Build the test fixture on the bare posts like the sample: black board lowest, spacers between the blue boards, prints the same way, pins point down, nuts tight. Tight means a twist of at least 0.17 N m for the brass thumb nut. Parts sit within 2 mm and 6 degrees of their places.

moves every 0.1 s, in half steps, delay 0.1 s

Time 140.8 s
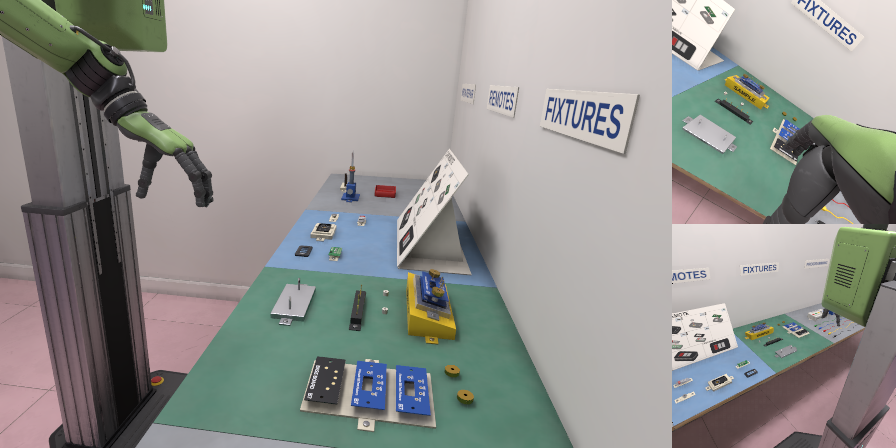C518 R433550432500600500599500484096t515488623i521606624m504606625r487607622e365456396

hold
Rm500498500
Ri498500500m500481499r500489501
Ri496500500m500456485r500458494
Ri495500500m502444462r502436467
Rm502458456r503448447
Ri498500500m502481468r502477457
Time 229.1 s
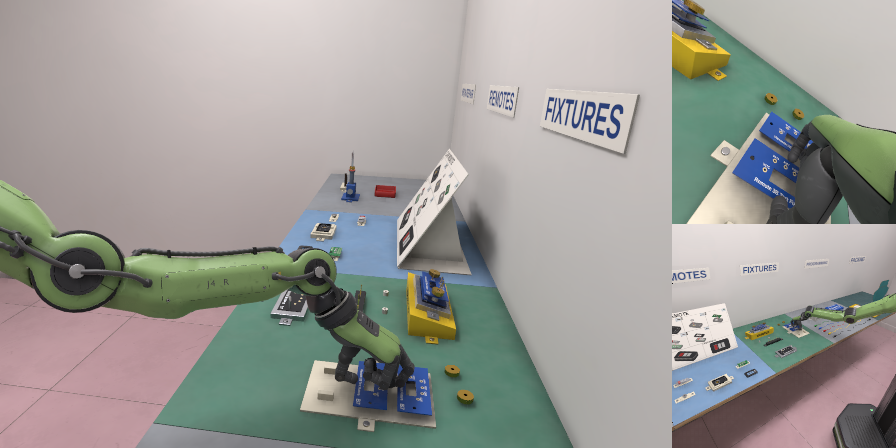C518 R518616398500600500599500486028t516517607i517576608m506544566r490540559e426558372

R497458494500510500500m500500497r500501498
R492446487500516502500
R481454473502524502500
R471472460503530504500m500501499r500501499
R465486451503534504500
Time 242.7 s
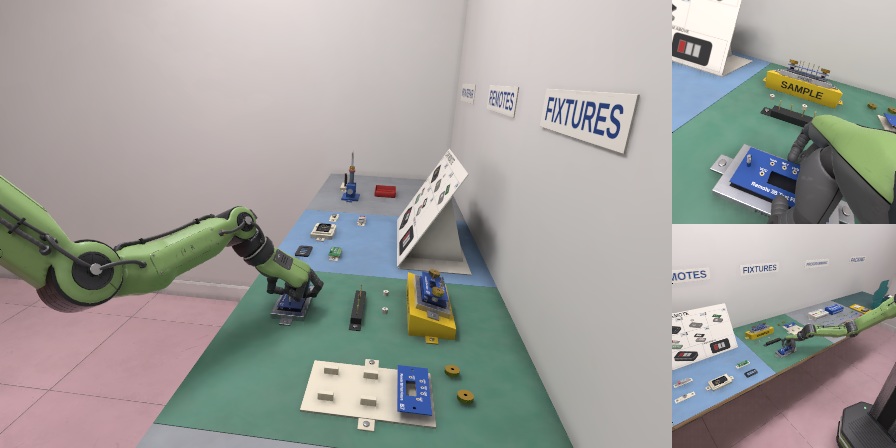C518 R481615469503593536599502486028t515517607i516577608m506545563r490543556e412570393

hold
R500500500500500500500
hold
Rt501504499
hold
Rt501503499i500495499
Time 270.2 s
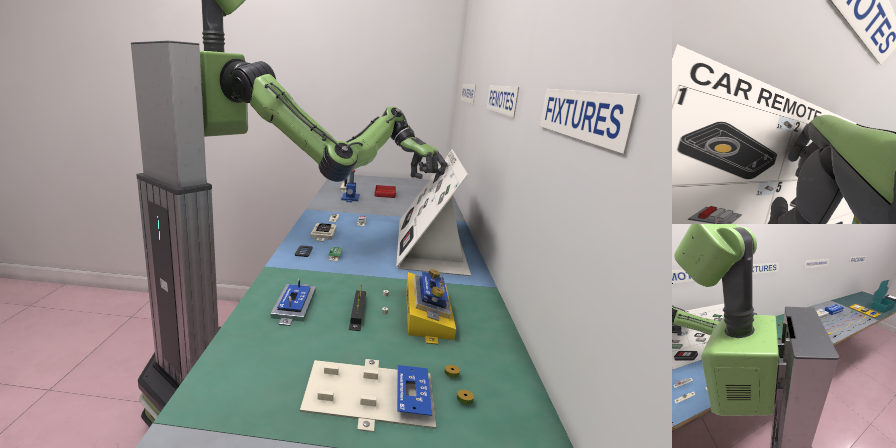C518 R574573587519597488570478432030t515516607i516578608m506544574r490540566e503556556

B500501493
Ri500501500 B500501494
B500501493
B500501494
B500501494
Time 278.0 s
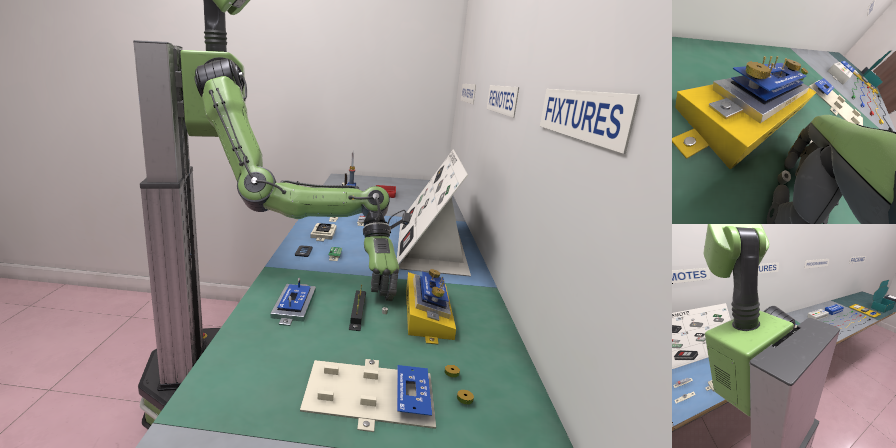C518 R533620482499600500513500401012t517527607i518566608m506544574r490540566e455567515

Ri500495500
Ri501494500
Rt500501500i501494500
Rt500502500i501494500
Rt500503499i500494499
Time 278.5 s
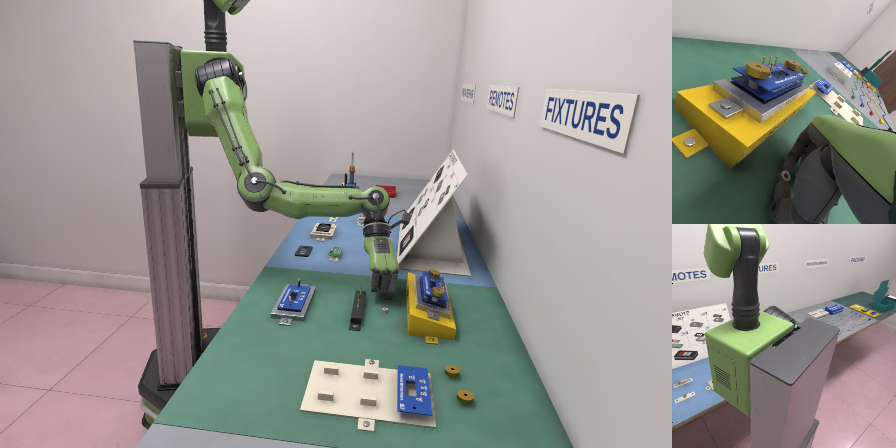C518 R533620482499600500513500401003t517532607i519557609m506543574r490540566e455567515

Rt500501498i500498498
Rm500500498r500500498
Rt501500499m500500497r500500497
Rm500500497
Rm500500497r500500498
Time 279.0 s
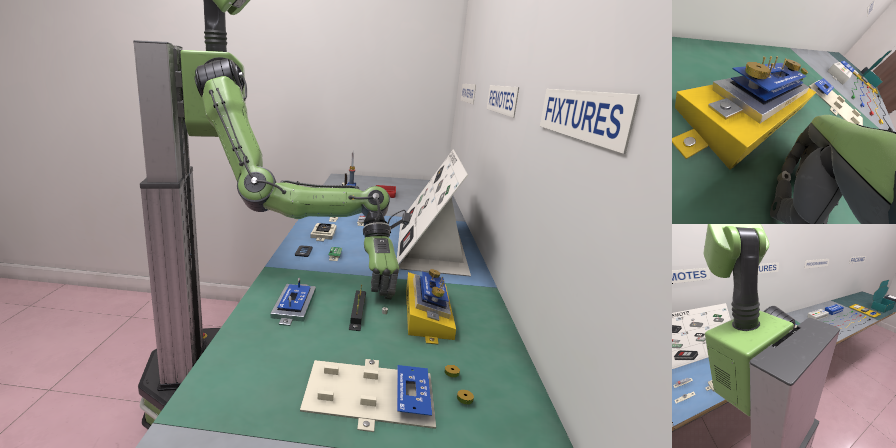C518 R533620482499600500513500401002t517533606i519556607m506544572r490541564e455567515

hold
R502486502500502500500
R502460502498510500500
R502432500498518502500
R502412500500526502500
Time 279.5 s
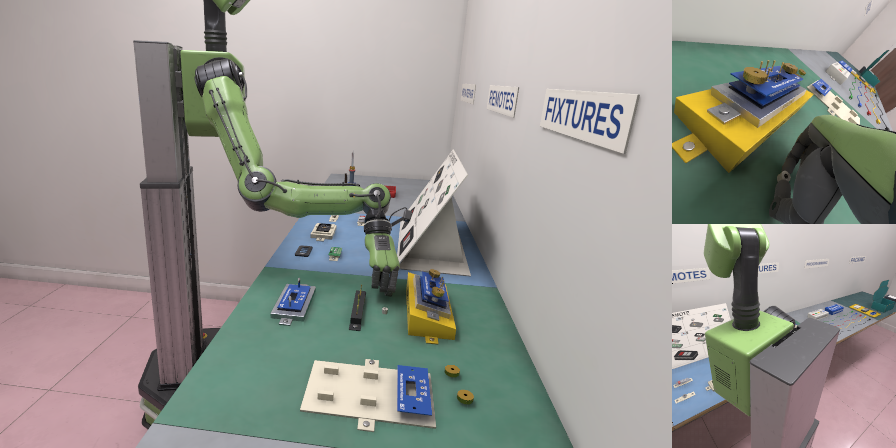C518 R533615482499600500509500400002t518533606i519556607m506544570r490541562e457566514

R504402501500526500500
R506398501500522498500
R516414501502508498500
R533440504502488500500
R541466505502474500500
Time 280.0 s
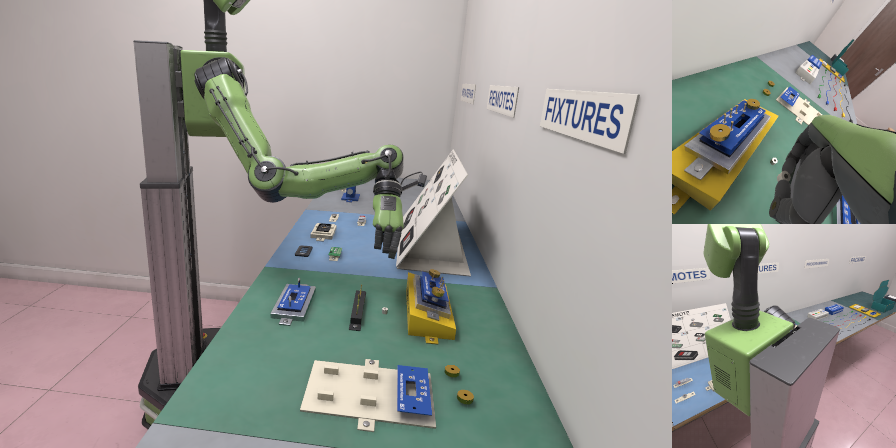C518 R536592483500600500494500400002t518533606i519556607m506544570r490541562e465559512

R540482505500470500500
R531490505498476498500
R523494504498482498500
R515498503500488500500
R507500503500494500500
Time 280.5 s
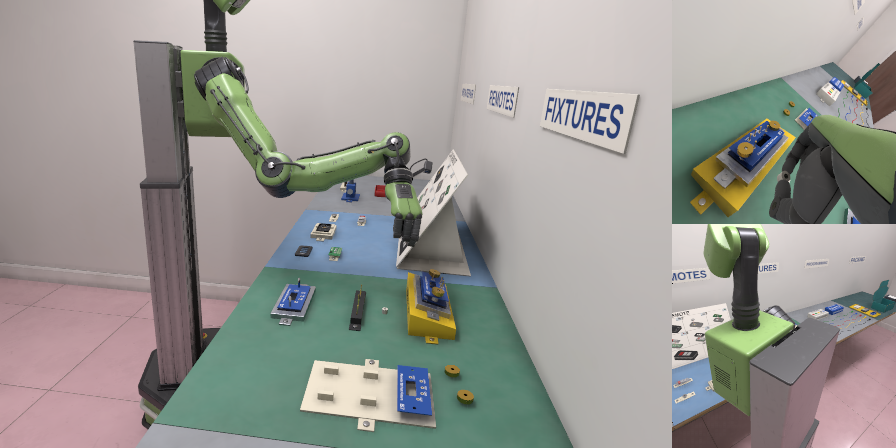C518 R544588483500600500515500401002t518533606i519556607m506544570r490541562e467557514

R502500502
hold
hold
B497500500
B489500500
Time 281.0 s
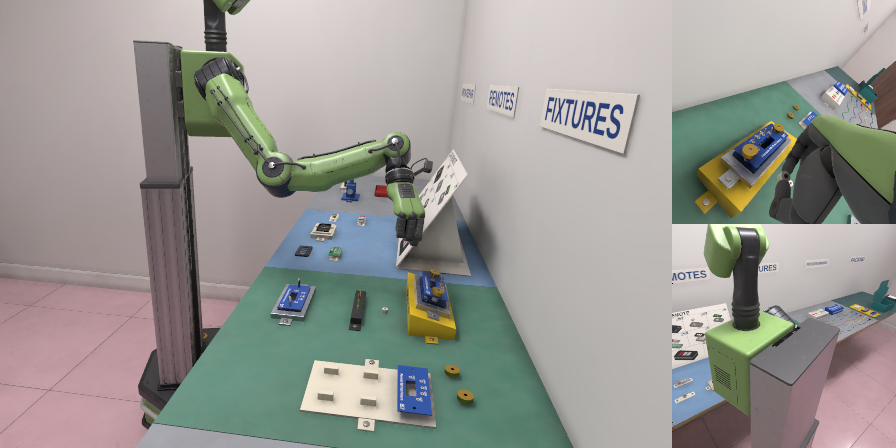C518 R544588484500600500516500401002t518533606i519556607m506544570r490541562e467557514

B476500500
B462500501
B451500502
B442500502
R498498500 B436500501
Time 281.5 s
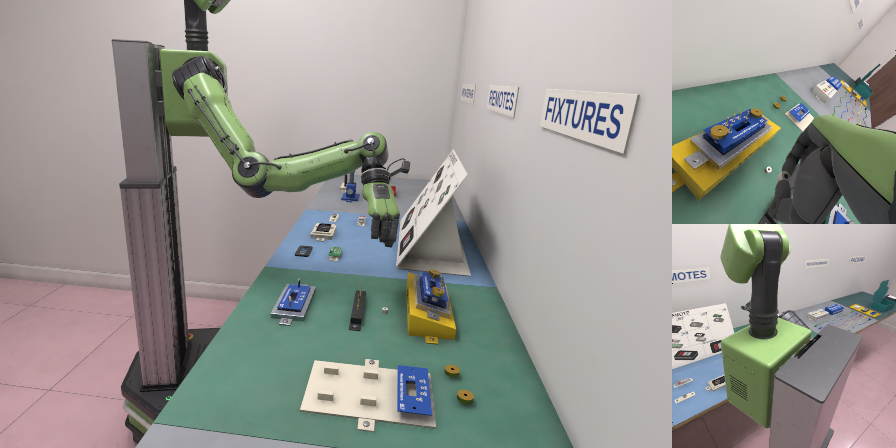C518 R524588480500600500516500401002t518533606i519556607m506544570r490541562e447557510

B433500501
B433500501
B435500500
B440500500
B447500500
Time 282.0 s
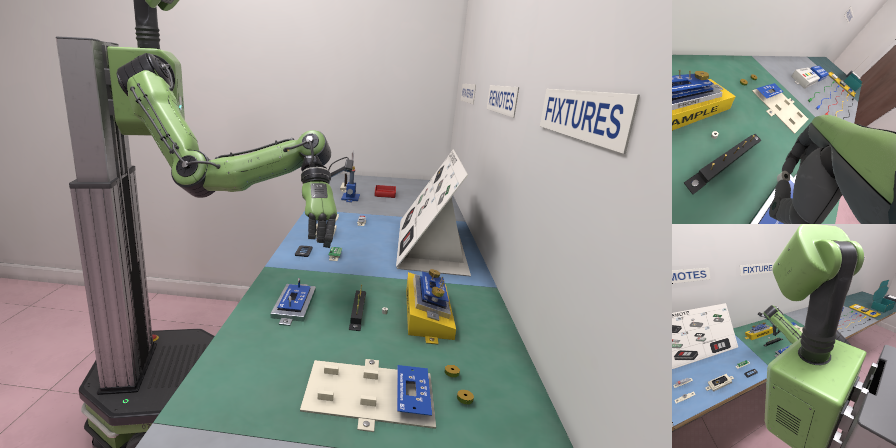C518 R491588475500600500516500401002t518533606i519556607m506544570r490541562e414557506

B457500500
B469500500
Rt499501500r500501499 B483500500
hold
hold
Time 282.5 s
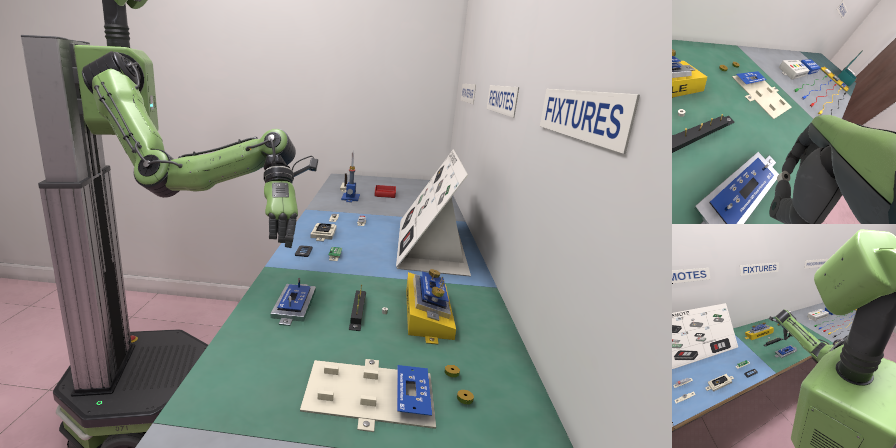C518 R477588474500600500516500401002t517533606i519556607m506544570r490541561e401557504

hold
hold
hold
hold
hold
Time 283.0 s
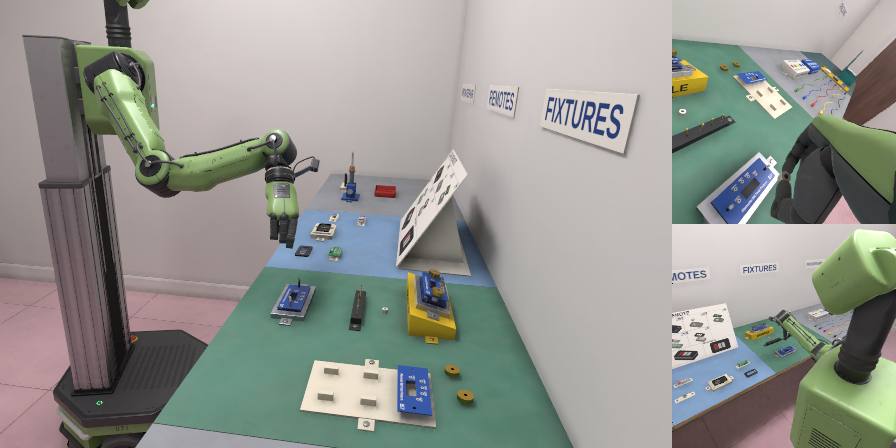C518 R478588473500600500516500401002t517533606i519556607m506544570r490542561e401557504

hold
R498522500498494500500
R498542500496486501500
R498558500496482501500
R498556500496482499500
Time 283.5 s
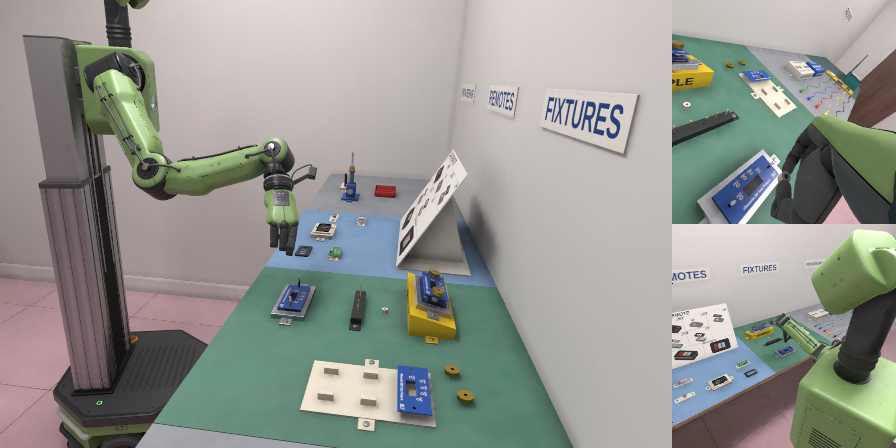C518 R477593473500600498522498402002t517533606i519556607m506544570r490542561e399559504

R498548500496486499500
R498534500498490498500
R500518500498494498500
hold
hold
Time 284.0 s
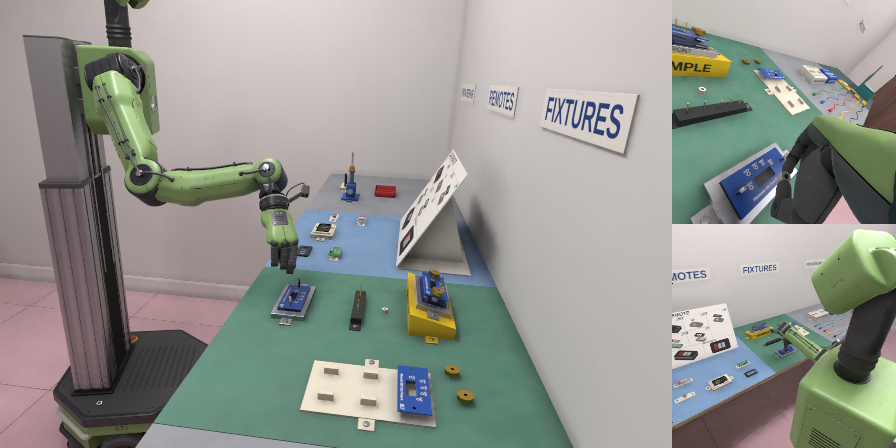C518 R477603473501600496531496405002t517533606i519556607m506544570r490542561e394563504

hold
R508506509500492500500
R517516517500484500500
R522522522500480500500
R523522524500480500500t501501499i500498500
R520518521500482500500
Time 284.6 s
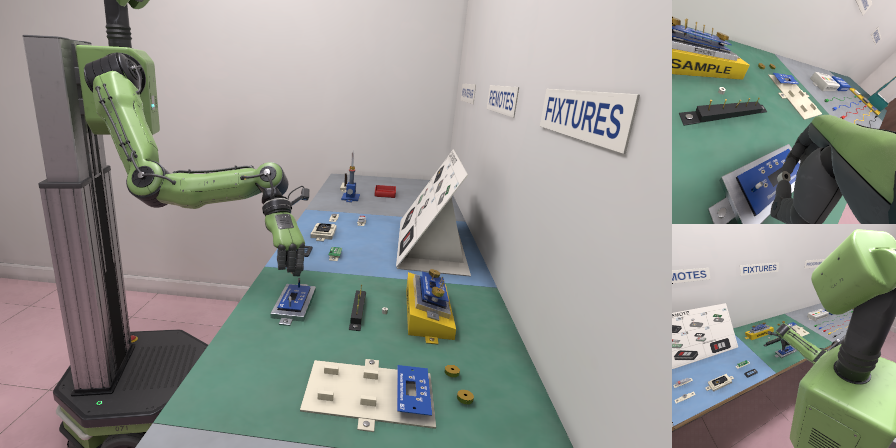C518 R481606477502600496543496410002t517533606i519556608m506544570r490542561e394565506

R515514516500486500500
R510508510500492500500
hold
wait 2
R498502498
R498506498500498500500
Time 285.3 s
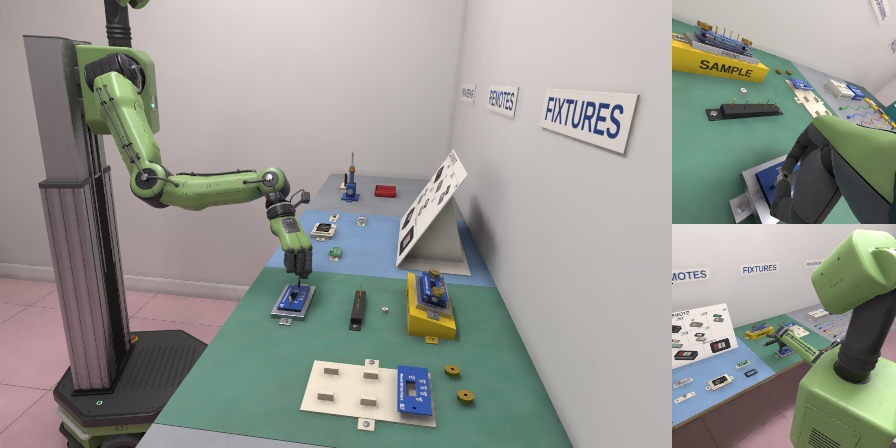C518 R483608479502600496549496413002t518533606i518556608m506544569r490542561e395566508

R498508498
R500508500500498500500
hold
hold
hold
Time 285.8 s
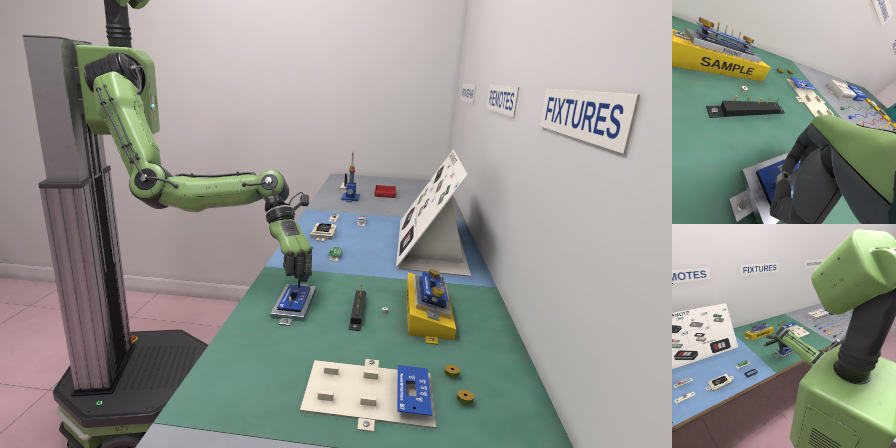C518 R483610479502600496550496413002t518533606i518556608m506544569r490542561e395566508

R500512500500496498500
R500522500500494498500
R498526502500494500500
R500522502500496500500
R500514502
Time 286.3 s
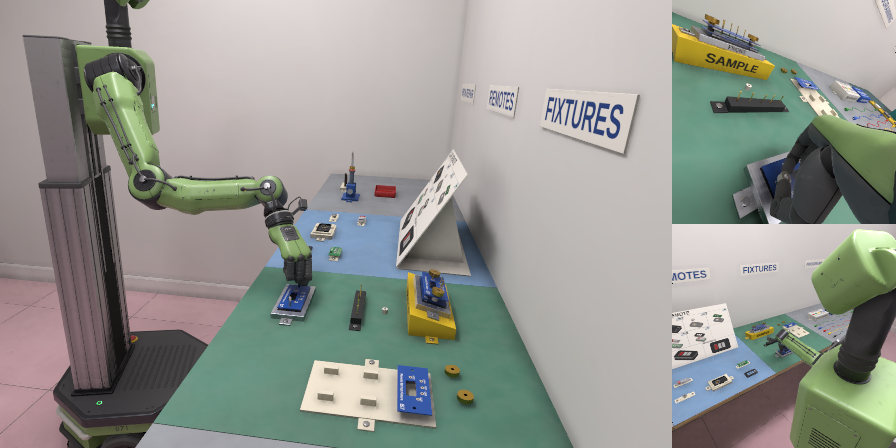C518 R483614479503600496553495415001t518533606i518556608m506544569r490542561e394567508

R500504502500498500500
hold
hold
hold
hold
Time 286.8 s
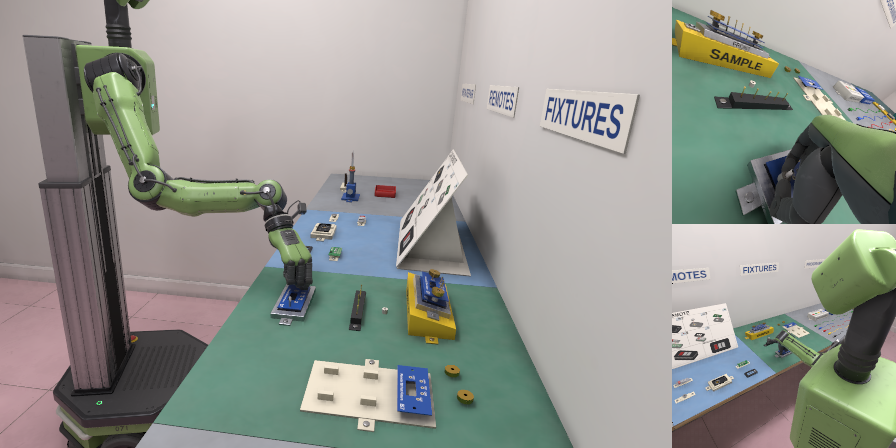C518 R483615479503600496554495416001t518533606i518556608m506544569r490542561e394567509

Ri500499499
Ri500499500
Rt500498500i500501500
R498500500t500496502i500503500
Rt500495501i500504500
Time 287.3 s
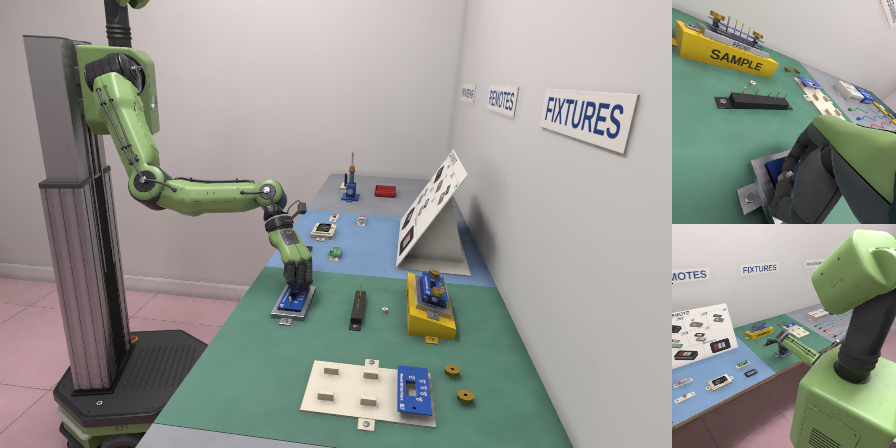C518 R483615479503600496554495416003t518532606i518557609m506544569r490542561e393567509

Rt500498500
Rt500501499i499504500m500500501r500500501
Ri499503499m500500503r500499503
Rm500500504r500499504
Rm500500502
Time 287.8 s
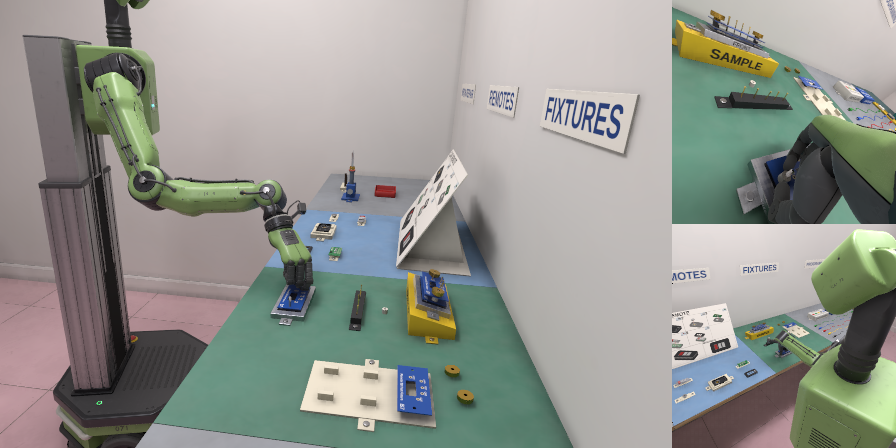C518 R483615479503600496554495416007t518531606i518563608m506543571r490541563e393567508

Rm500500502
Rr500500501
hold
R500484500500504500500t500496501i500503500
R500458500500510500500
R493444497502518500500t500497500
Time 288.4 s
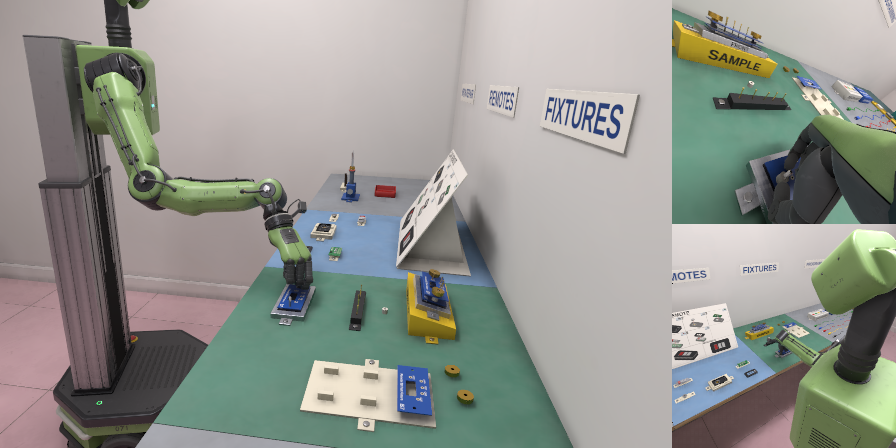C518 R483612479503600496551495414011t518528607i518566608m506543574r490540566e394566508

R479456494504528501500
R466474490504534501500
R459486489504538501500
R457492489505538503500
R457492489502538502500
